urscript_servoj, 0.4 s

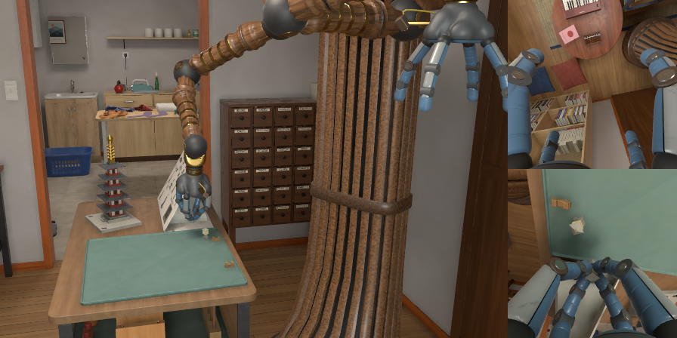R joints 78 68 -139 115 42 -76 124, 361 -404 88, -11 -23 -97, 46 -88 16, 10, tips 0 -15 178, 15 0 179, 0 15 178, -15 0 179. L joints -15 88 73 118 -96 -105 -13, 471 563 607, 0 0 -100, 0 -100 0, 195, tips 0 110 179, 110 0 179, 0 -110 179, -110 0 179. Torso joints 600. Base. Camera 1467 983 721, -69 -67 -25, -70 72 1
servoj([1.3568, 1.1886, -2.4266, 2.0097, 0.7415, -1.3336, 2.1604]) # right
rq_move(242) # right
set_thumb([0.000, -0.015, 0.178]) # right
set_index([0.015, 0.000, 0.179]) # right
set_middle([0.000, 0.015, 0.178]) # right
set_ring([-0.015, 0.000, 0.179]) # right
servoj([-0.2651, 1.5435, 1.2819, 2.0518, -1.6827, -1.8357, -0.2271]) # left
rq_move(0) # left
set_thumb([0.000, 0.110, 0.179]) # left
set_index([0.110, 0.000, 0.179]) # left
set_middle([0.000, -0.110, 0.179]) # left
set_ring([-0.110, 0.000, 0.179]) # left
set_torso([0.600])
set_base([0.000, 0.000, 0.0000])

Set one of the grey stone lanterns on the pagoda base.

servoj([1.3170, 1.1756, -2.3596, 1.9637, 0.7887, -1.3533, 2.1311]) # right
rq_move(255) # right
set_thumb([0.000, -0.007, 0.174]) # right
set_index([0.002, 0.000, 0.172]) # right
set_middle([0.000, 0.004, 0.172]) # right
set_ring([-0.003, 0.001, 0.172]) # right
servoj([-0.2660, 1.5427, 1.2826, 2.0525, -1.6819, -1.8353, -0.2266]) # left
set_base([0.000, 0.000, -0.0004])
